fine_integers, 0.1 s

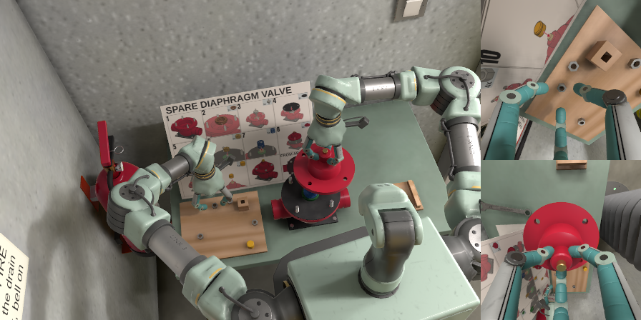R 458 -92 235, 0 1 -100, -75 66 0, 26, tips 0 -20 146, 18 11 146, -18 11 146. L 541 220 50, 0 0 -100, -58 -81 0, 47, tips 0 31 147, 27 -15 147, -27 -16 146. Camera -220 238 1307, 57 -9 -82, -29 -95 -10
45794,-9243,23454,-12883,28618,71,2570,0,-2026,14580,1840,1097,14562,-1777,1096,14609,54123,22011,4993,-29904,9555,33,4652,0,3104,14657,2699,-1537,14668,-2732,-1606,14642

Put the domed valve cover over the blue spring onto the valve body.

43760,-5221,23737,-13490,28358,60,1077,0,908,12799,-1731,-838,11763,1893,-1031,11618,54091,22059,5003,-29902,9553,29,4647,0,3078,14653,2703,-1549,14662,-2736,-1619,14636
